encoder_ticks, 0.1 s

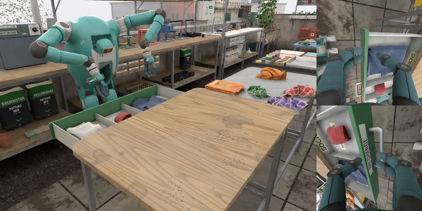R joints 65 63 -91 136 24 -68 -75, 358 -159 806, 47 15 -87, -88 5 -46, 33, tips 0 -26 146, 12 25 147, -12 25 146. L joints 104 72 -124 135 -130 52 103, 365 253 852, 30 3 -95, 95 7 30, 32, tips 0 25 145, 12 -24 147, -12 -24 147. Torso joints 482. Base. Camera 1581 -898 1317, -65 65 -39, 71 70 -1
2789,2770,1007,3599,2324,1279,1191,33,0,-26,146,12,25,147,-12,25,146,3230,2870,635,3583,573,2644,3215,32,0,25,145,12,-24,147,-12,-24,147,482,0,0,2048

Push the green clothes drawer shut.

2748,2724,990,3602,2230,1220,1221,34,0,-26,146,12,25,147,-12,25,146,3230,2871,634,3583,573,2644,3215,32,0,25,145,12,-25,147,-12,-24,147,482,0,0,2048
